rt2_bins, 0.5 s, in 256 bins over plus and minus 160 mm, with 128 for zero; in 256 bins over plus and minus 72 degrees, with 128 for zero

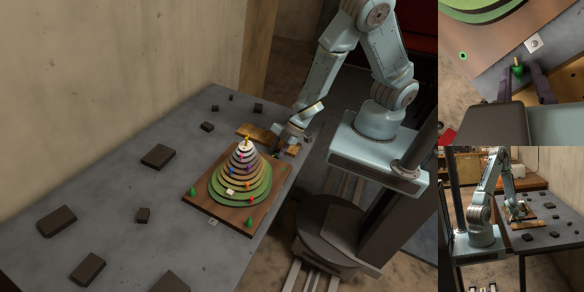R 327 304 822, 18 40 -90, 91 -42 0, 30. Base. Camera 168 1048 1445, 37 -67 -64, -85 -52 5

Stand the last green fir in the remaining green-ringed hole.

0 128 128 124 128 128 128 149 128 128 128
